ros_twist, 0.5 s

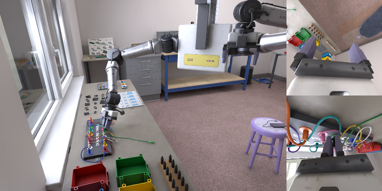R 510 -443 53, 45 -6 -89, 12 99 0, 10. L 430 221 482, 0 0 -100, 0 100 0, 94. Base. Camera 1225 250 634, -80 -47 -37, -49 87 -4

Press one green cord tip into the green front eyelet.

right_twist: {linear: {x: 0.021, y: 0.003, z: -0.003}, angular: {x: 0.00, y: 0.00, z: 0.00}}
right_gripper: {position: 0.000}
left_twist: {linear: {x: 0.000, y: 0.000, z: 0.000}, angular: {x: 0.00, y: 0.00, z: 0.00}}
left_gripper: {position: 0.094}
cmd_vel: {linear: {x: 0.000, y: 0.000}, angular: {z: 0.000}}
